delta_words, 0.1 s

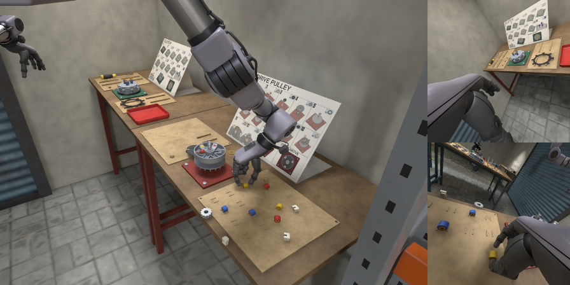R 105 569 728, -2 100 -9, -100 -2 -5, 13, tips 15 27 124, 22 66 126, 5 43 74, -11 40 66, -27 38 60. L -776 334 1184, 0 100 0, -6 0 -100, 96, tips 15 12 123, 26 -105 124, 5 -106 125, -16 -106 122, -40 -102 103. Base. Camera 594, 0 50 87, 100 0 0

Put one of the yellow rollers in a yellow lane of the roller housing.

R down 5 tipaway 0 close 1t500500500i500500500m500500500r500500500l500500499 L right 0 B500500500
